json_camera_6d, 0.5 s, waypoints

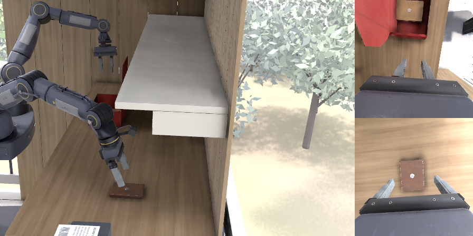R -184 191 1525, 29 89 35, -2 37 -93, 109. L -361 -244 2299, 5 99 15, -100 5 3, 40. Base. Camera 836, 5 -92 -38
{"right": {"position": [-0.184, 0.191, 1.525], "rotation": [0.956, -0.262, -0.129, -0.024, 0.372, -0.928], "gripper": 0.109}, "left": {"position": [-0.361, -0.244, 2.299], "rotation": [-0.026, 0.148, -0.989, -0.998, 0.046, 0.033], "gripper": 0.040}, "base": [0.000, 0.000, 0.000]}

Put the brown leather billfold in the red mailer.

{"right": {"position": [-0.181, 0.241, 1.549], "rotation": [0.956, -0.253, -0.151, -0.047, 0.376, -0.926], "gripper": 0.105}, "left": {"position": [-0.267, -0.241, 2.296], "rotation": [-0.026, 0.148, -0.989, -0.998, 0.046, 0.033], "gripper": 0.040}, "base": [0.000, 0.000, 0.000]}
